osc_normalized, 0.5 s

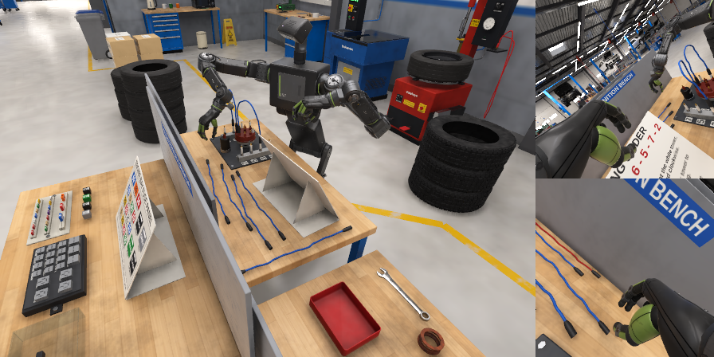R 500 -243 1000, 7 1 -100, 92 -38 6, 27, tips 15 26 125, 24 67 125, 6 68 125, -10 40 66, -21 39 60. L 442 243 1197, 18 -40 -90, -41 80 -44, 26, tips 15 -26 124, 24 -67 125, 7 -67 125, -10 -40 66, -21 -39 60. Base. Camera 1442 744 1708, -67 -45 -59, -55 83 0

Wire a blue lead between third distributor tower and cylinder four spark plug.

[0.040, 0.008, -0.526, -0.051, 0.078, -0.392, 0.44, 0.000, 0.000, 0.000, 0.000, 0.000, 0.000, 0.000, 0.000, 0.000, 0.000, 0.000, 0.000, 0.000, 0.000, 0.000, 0.001, 0.002, -0.001, 0.000, 0.000, 0.000, 0.46, 0.000, 0.000, 0.000, 0.000, 0.000, 0.000, 0.000, 0.000, 0.000, 0.000, 0.000, 0.000, 0.000, 0.000, 0.000, 0.000, 0.000, 0.000]
